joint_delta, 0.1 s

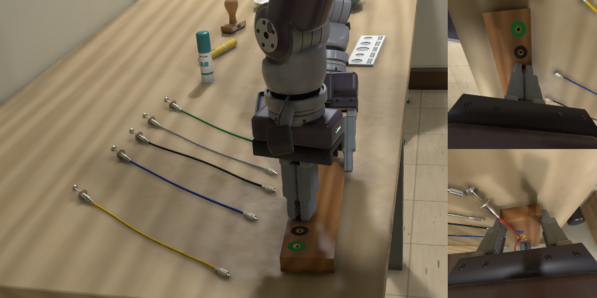R joints 12 78 24 50 -140 -51 32, 484 -170 22, -12 53 -84, -97 -24 -1, 60. L joints -29 67 27 58 0 27 -63, 464 -35 36, 1 0 -100, 100 -3 1, 6. Torso joints 847. Camera 189 667 489, 42 -79 -44, -90 -42 -10

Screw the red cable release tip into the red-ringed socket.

R500500500500499500500486 L501500500500502501404494
